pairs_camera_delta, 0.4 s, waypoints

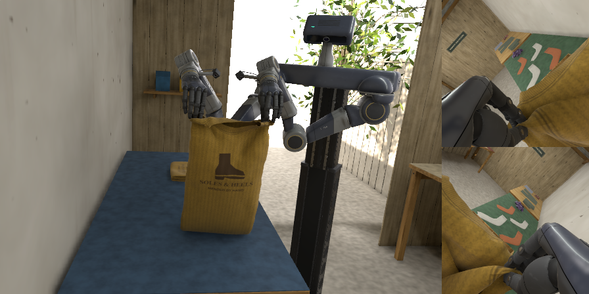R -72 -100 1131, -2 100 -6, 34 -5 -94, 0, tips 16 35 124, 22 47 125, 4 44 124, -13 47 122, -27 49 109. L 144 -90 1154, -2 100 -6, 7 6 100, 0, tips 16 -33 124, 21 -47 125, 8 -47 126, -12 -47 121, -27 -49 110. Base. Camera 1494, 7 -97 -25

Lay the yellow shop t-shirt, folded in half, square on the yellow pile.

R: position x=+3 y=-53 z=-14 thumb thumb_x=+3 thumb_y=+33 thumb_z=-16 index index_x=-3 index_y=-18 index_z=-10 middle middle_x=+1 middle_y=-7 middle_z=-4 ring ring_x=+0 ring_y=+0 ring_z=+0 little little_x=+0 little_y=+0 little_z=+0 | L: position x=+3 y=-54 z=-13 thumb thumb_x=+3 thumb_y=-34 thumb_z=-15 index index_x=-3 index_y=+19 index_z=-10 middle middle_x=-3 middle_y=+10 middle_z=-6 ring ring_x=+0 ring_y=+0 ring_z=+0 little little_x=+0 little_y=-1 little_z=+0 | base forward=+0 left=+0 turn_left=+0.0
